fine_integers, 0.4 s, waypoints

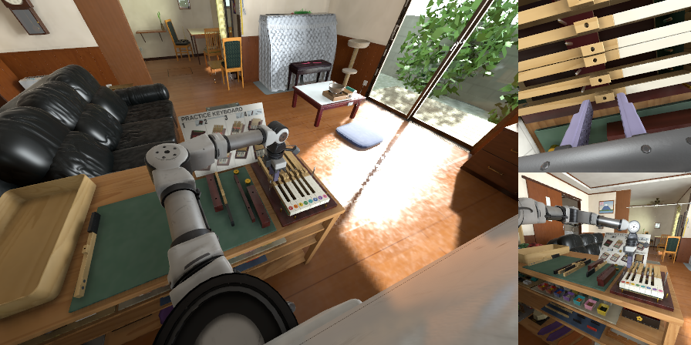R 711 -282 94, 0 0 -100, -100 -1 0, 35. Base. Camera 245 -29 659, 65 -25 -72, -37 -93 0
71139,-28161,9434,22291,-22135,99,3450,0,0,0

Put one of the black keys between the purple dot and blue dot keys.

71326,-24411,13047,20884,-23442,57,1950,-47,28,2
